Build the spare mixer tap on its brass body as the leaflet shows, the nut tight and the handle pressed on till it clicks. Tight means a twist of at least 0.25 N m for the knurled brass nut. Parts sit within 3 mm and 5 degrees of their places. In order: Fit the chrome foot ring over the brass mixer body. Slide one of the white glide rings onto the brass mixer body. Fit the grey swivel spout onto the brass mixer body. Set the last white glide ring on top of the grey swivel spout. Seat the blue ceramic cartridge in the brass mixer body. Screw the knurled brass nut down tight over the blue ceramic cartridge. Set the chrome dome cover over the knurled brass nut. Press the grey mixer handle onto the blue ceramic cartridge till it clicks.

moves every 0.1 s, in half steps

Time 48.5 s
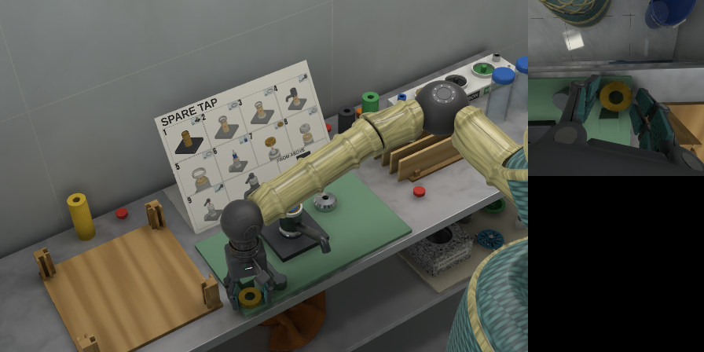C543 R472842522500600500402500479061e579760573

hold
R500502500
hold
hold
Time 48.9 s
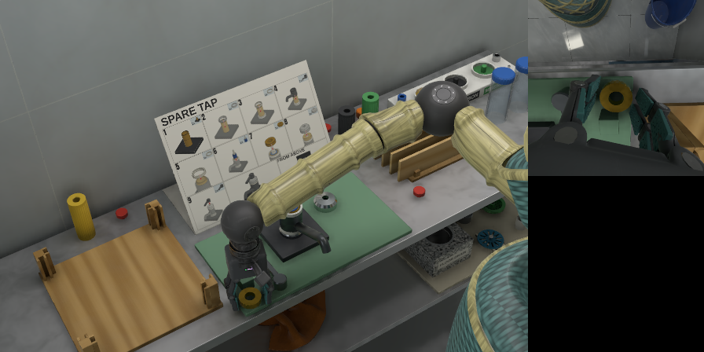C543 R472843522500600500402500479061e579760573

R500498500500500500460
R501498499500500500460
R500500500500500500460
R500500500500500500490
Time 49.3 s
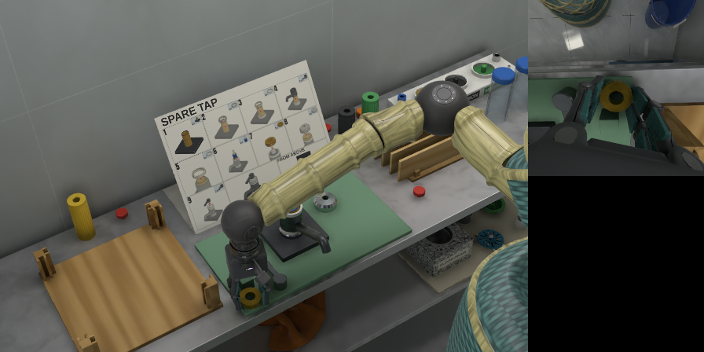C543 R473843522500600500402500479048e579760573

R499496499500498500490
R500478500500494500490
R503458503500488500500
R509442517500478500500
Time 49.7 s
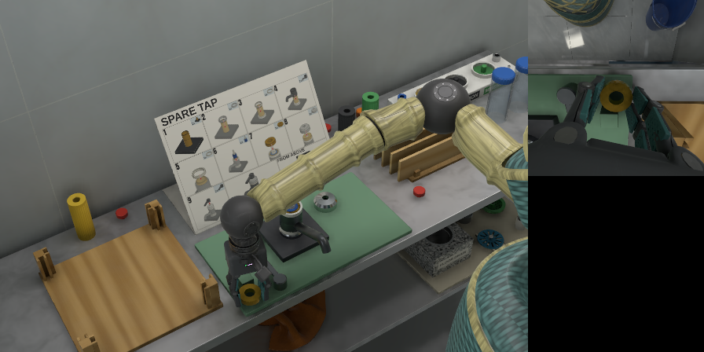C543 R473838522500600500403500475048e580758573

R517440532500470500500
R524444551500464500500
R530452557501462499500
R530454557501462499500
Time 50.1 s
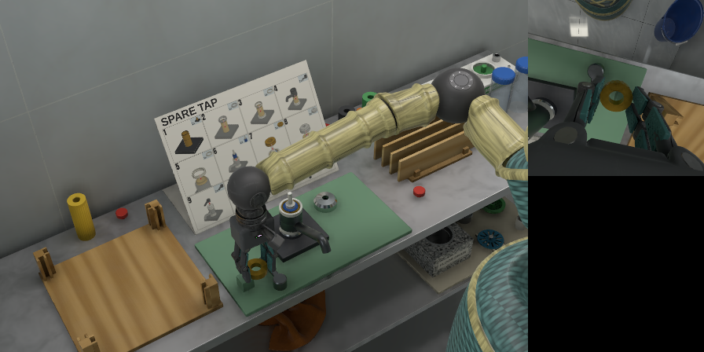C543 R478826531500600500413500451048e588755577

R528452555501462499500
R530454557500462500500
R530454557500462500500
R530454557499462499500
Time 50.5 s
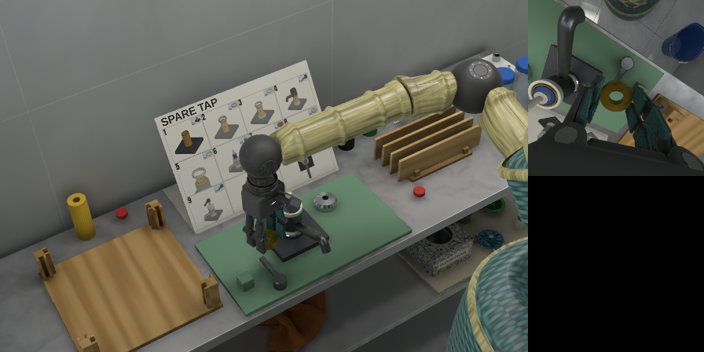C543 R484816544499600500431500428048e598753582

R530454557500462497500
R530454557501462499500
R530454557501462499500
R530452557500462500500
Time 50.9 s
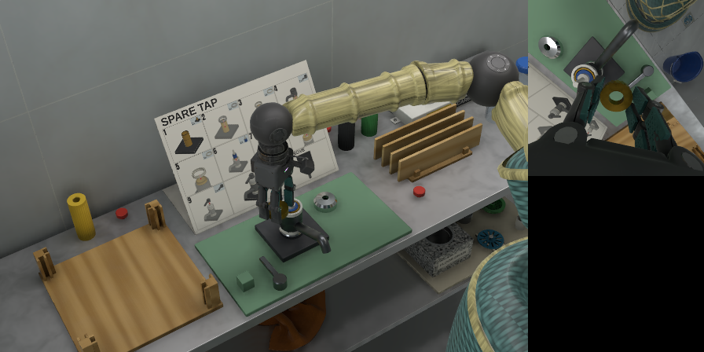C543 R490806556500600500454500411048e607752586

R528456555500462500500
R526474551501462499500
R522498541501464499500
R514534526500464500500
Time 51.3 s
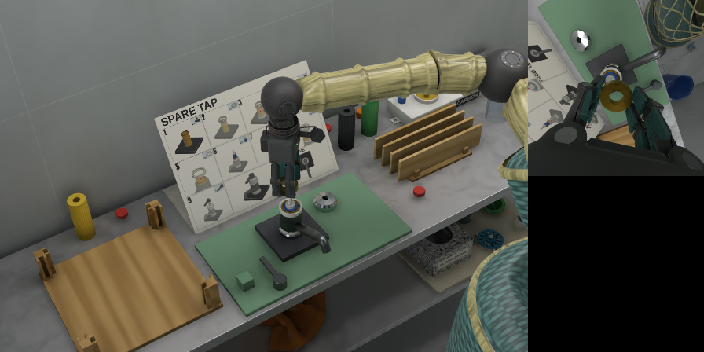C543 R496801567500600500481500402048e614752589

R508564515500468500500
R503566506500476500500
R500546500500484500500
R500524497
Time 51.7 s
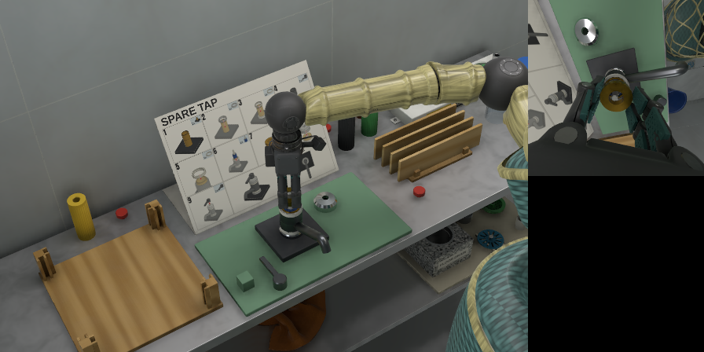C543 R497813569500600500500500400048e615760591

R500508500
hold
hold
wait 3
R501504501
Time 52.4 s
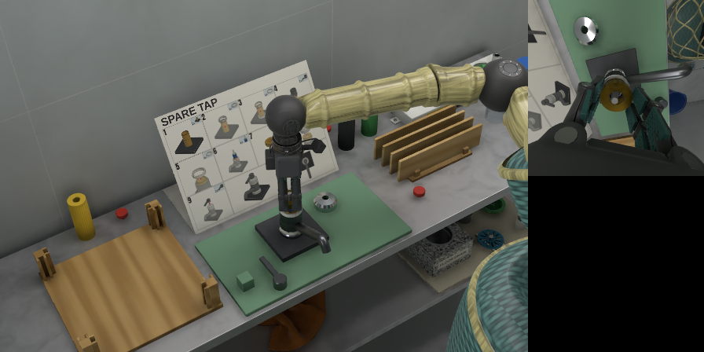C543 R497814569500600500500500400048e615761591

R500512503
R500516503
R499514501
hold
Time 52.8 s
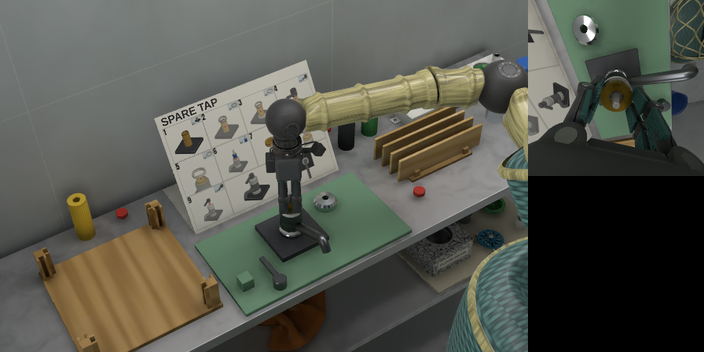C543 R497817570500600500501500400048e615762592

R500502500
hold
hold
R500502500501542501500e504500501
R500502500501586501500
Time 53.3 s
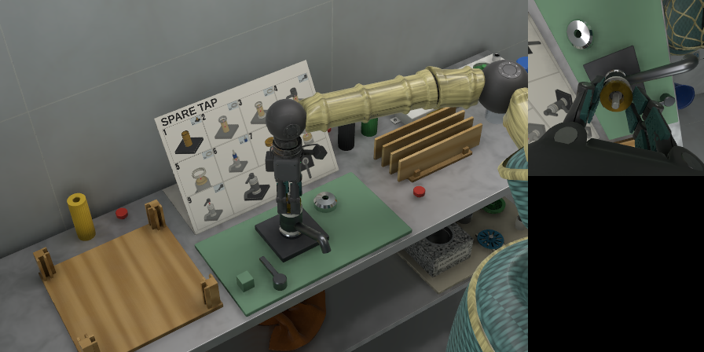C543 R497817570500600500479500402048e615762592

R500502500501602501500
R500502500501604501500
R500502500501606501500
R500502500500604500500
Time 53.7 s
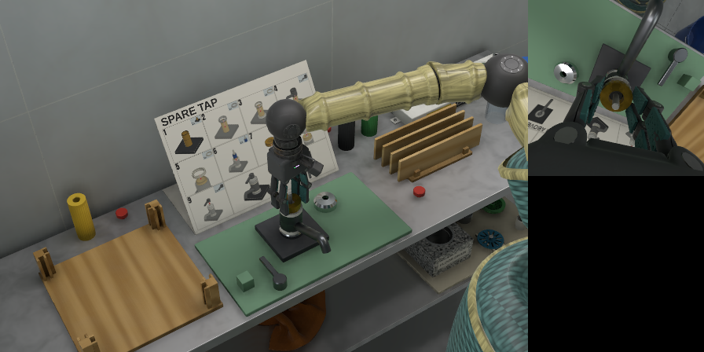C543 R497817570500600500416500446048e616757591

R499502499500604500500
R499502499501604501500
R499502499501604501500
R499502499501604501500
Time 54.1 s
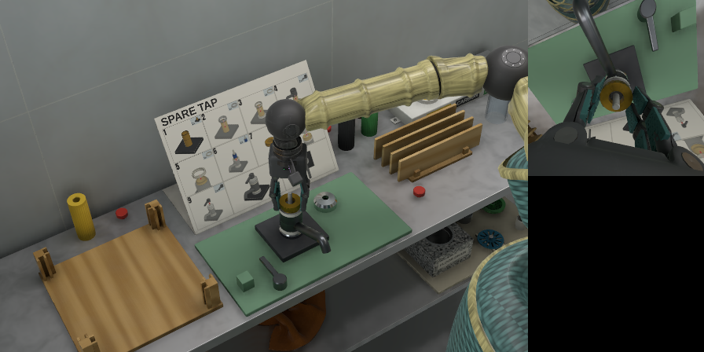C543 R497817570501600500402501520048e616751589

R499502499501604501500
R499502499501604501500e500476492
R499502499501604501500
R497502500501604501500
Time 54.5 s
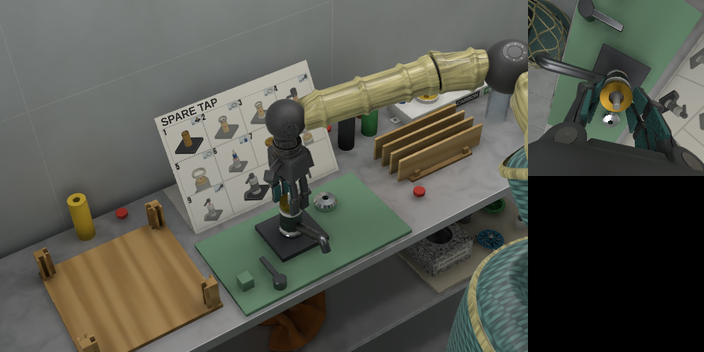C543 R497817570501600499444501583048e615745586

R497502500501604501500
R497502500503604503500
R497502500503604500500
R497502500503602500500
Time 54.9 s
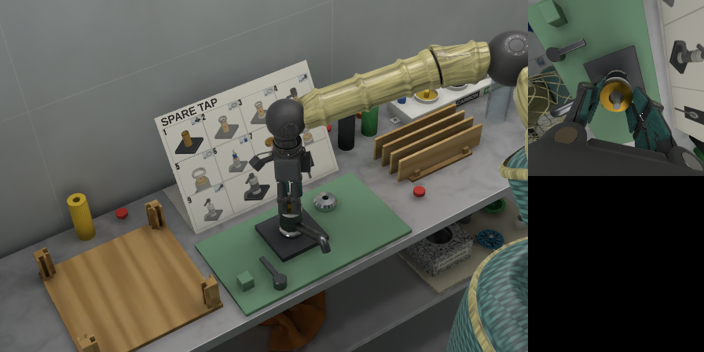C543 R497817570501600499510501600048e615737583

R497502500503602500500
R497502500503604500500
R499502501503604500500
R500502500504604498500
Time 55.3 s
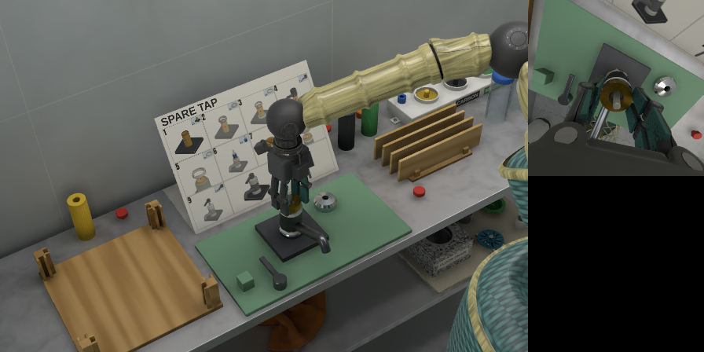C543 R497817570500600499583501557048e614729578

R500502500504604498500
R500502500501604499500
R500502500501604499500
R500502500501604499500
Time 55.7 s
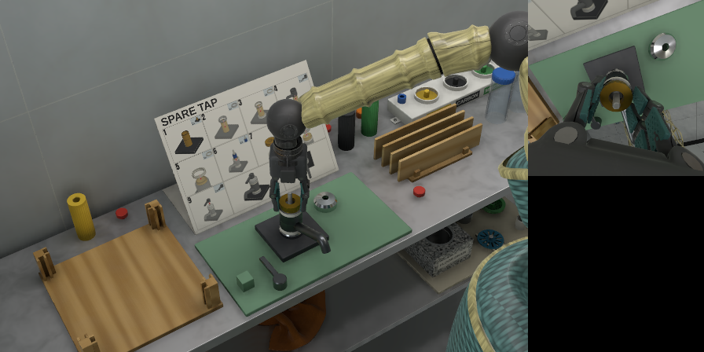C543 R497817570499600500598501483048e611719571

R500502500501604499500
R500502500500598497500
R500502500500562497500
hold
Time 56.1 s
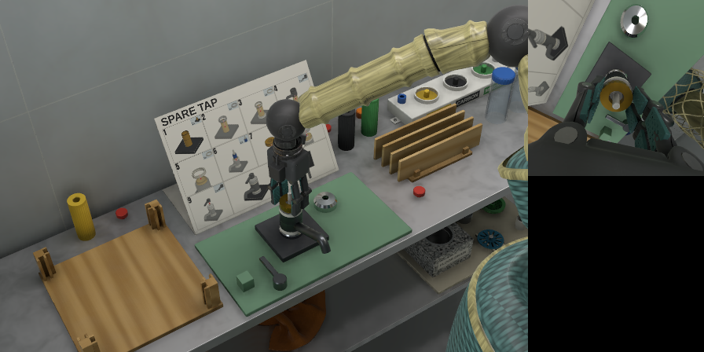C543 R497817570499600500574500432048e608711563

hold
hold
R501502499501500499512
hold
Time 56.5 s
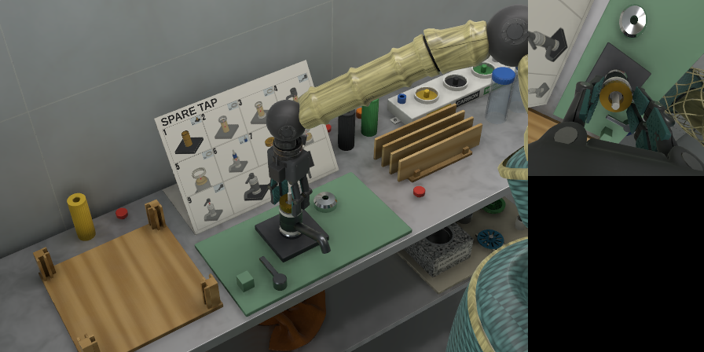C543 R497818570500600501573501432059e607710562

R500502500
hold
R500500500499474499500
R500498500499430499500
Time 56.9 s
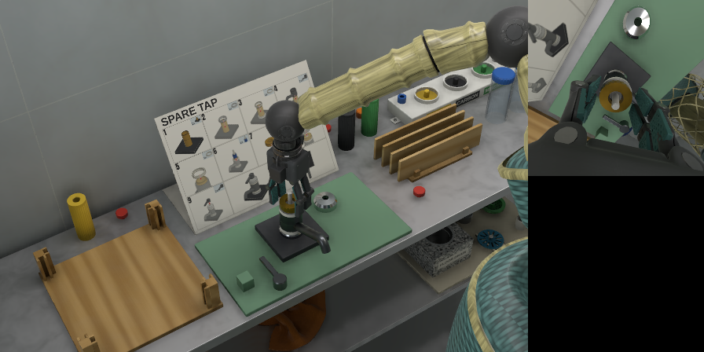C543 R497818570500600500582500443060e607712563

R500500500499400501500
R501500501499390501500
R500500500500388500500
R499498499500390500500
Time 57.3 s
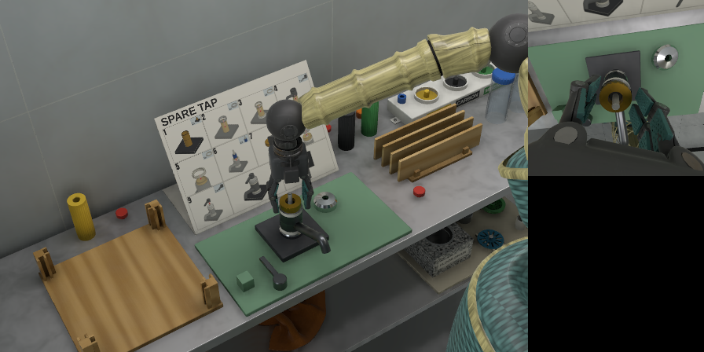C543 R497818570500600500598500522060e612722573

R499500499499388499500
R500500500499390499500
R500500500500390500500
R499500499500392500500
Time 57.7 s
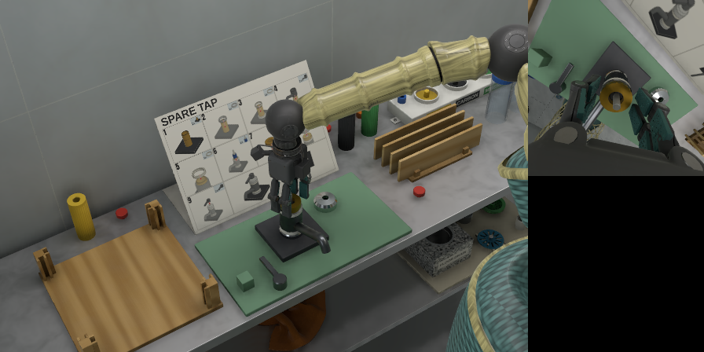C543 R497817570500600500550500587060e614732580

R500500500500394500500
R500500500500396500500
R500500500500396500500
R499500499499394499500
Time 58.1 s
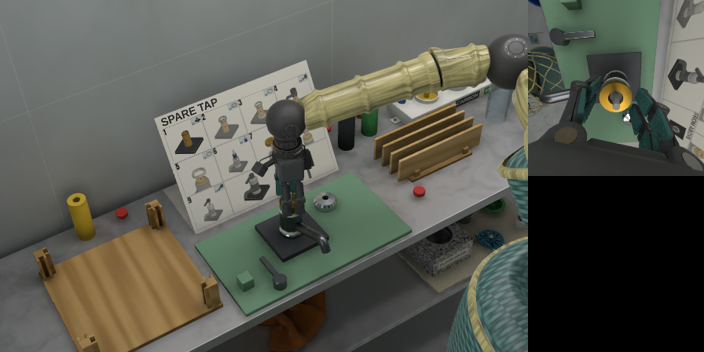C543 R497817570500600500473500596060e615741585

R500502500500394497500
R500500500500396500500
R499500499500394500500
R500500500500394500500
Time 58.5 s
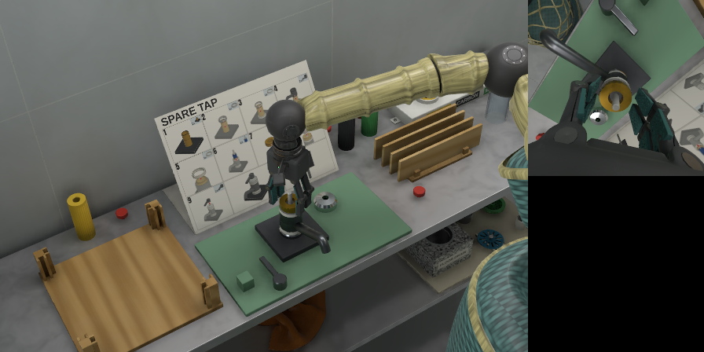C543 R497817570500600501412500548060e615748588

R500500500500394500500
R500500500499394499500
R500500500500394497500
R499500499501396499500
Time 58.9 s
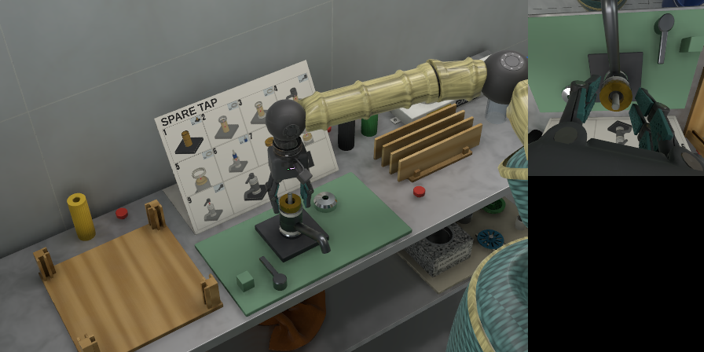C543 R497817570500600500404500471060e616754590

R499500499500398500478
R500500500500430500500
hold
R501500499500530500500
